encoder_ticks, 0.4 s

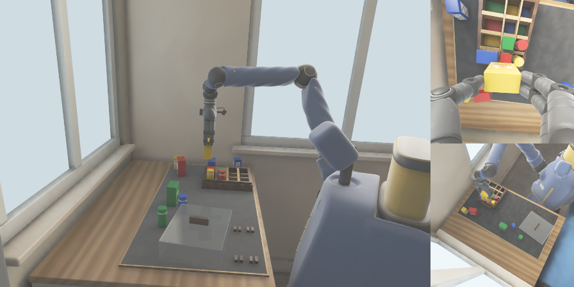R joints 153 22 -134 92 -78 55 20, 727 -195 242, 1 1 -100, -53 85 0, 65, tips 0 -44 176, 15 43 178, -15 43 178. Torso joints 290. Base. Camera -16 1051 672, 47 -83 -30, -86 -50 4
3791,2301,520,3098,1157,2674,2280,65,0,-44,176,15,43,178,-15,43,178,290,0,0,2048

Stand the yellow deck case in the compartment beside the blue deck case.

3833,2378,488,3166,1137,2650,2286,50,0,-30,174,15,32,177,-15,32,177,289,0,0,2048
